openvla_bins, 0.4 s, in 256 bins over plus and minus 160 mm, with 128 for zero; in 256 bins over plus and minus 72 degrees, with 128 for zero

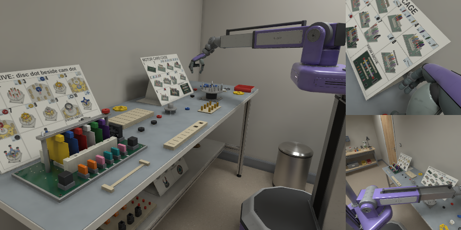R 167 -311 1725, -2 95 31, -100 -4 5, 42, tips 15 19 122, 23 76 123, 6 76 123, -9 32 79, -18 32 70. Base. Camera 394, 2 -95 -32

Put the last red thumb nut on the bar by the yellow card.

130 181 171 128 124 127 116 128 128 128 128 128 128 128 128 128 128 128 128 128 128 128 128 128 128
